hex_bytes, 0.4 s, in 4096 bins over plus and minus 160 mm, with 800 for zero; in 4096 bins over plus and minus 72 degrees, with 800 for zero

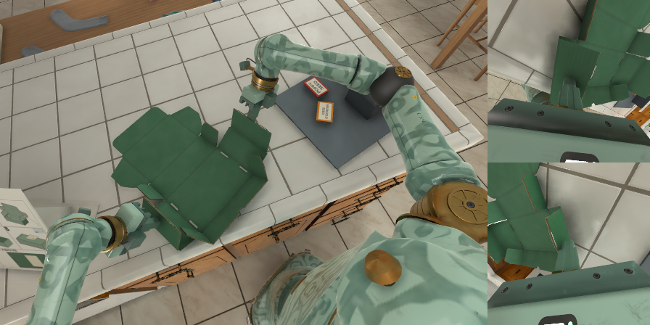R -12 628 428, -29 90 -33, 59 43 68, 0. L -259 624 129, 28 90 33, 59 -43 69, 0. Base. Camera 1648, -5 91 42, 100 5 0

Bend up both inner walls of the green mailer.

80250985871C7FB7F8FFF7F4AC48708CC7FF80AFFF800800800
